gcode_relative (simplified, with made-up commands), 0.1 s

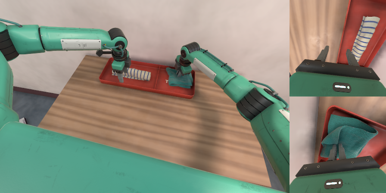R 765 -42 37, 18 9 -98, -84 -51 -20, 8. L 589 249 132, 0 0 -100, 100 1 0, 60. Base. Head 14 55. Camera 126 19 674, 55 14 -83, 24 -97 0

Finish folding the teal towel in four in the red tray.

T1 G91 G1 X4.8 Y-8.2 Z1.2 A0.0 B0.0 C0.0 S9.2
